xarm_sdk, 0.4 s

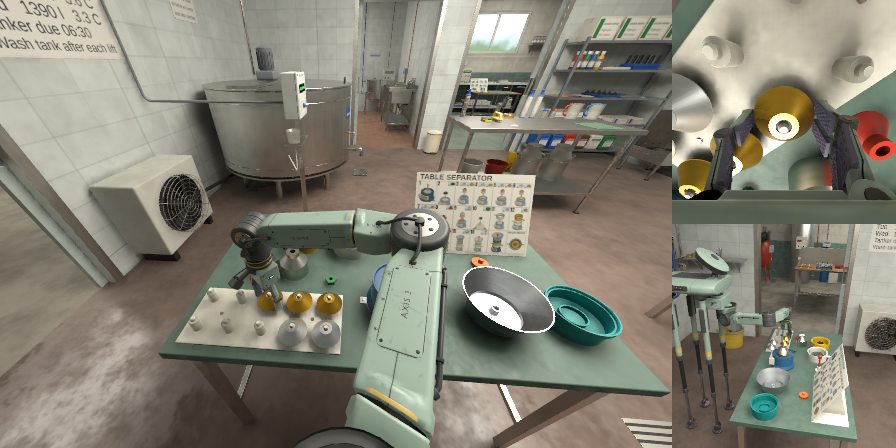R 642 226 27, 0 0 -100, 64 77 0, 74. Base. Camera 244 5 587, 81 5 -58, 6 -100 0
arm.set_servo_cartesian([641.7, 225.9, 26.9, -180.0, -0.1, 140.1])
arm.set_gripper_position(524)
base.move(0.0, 0.0, 0.0)

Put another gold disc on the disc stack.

arm.set_servo_cartesian([642.5, 212.9, 96.0, -180.0, 0.0, 140.1])
arm.set_gripper_position(483)
base.move(0.0, -0.2, 0.0)
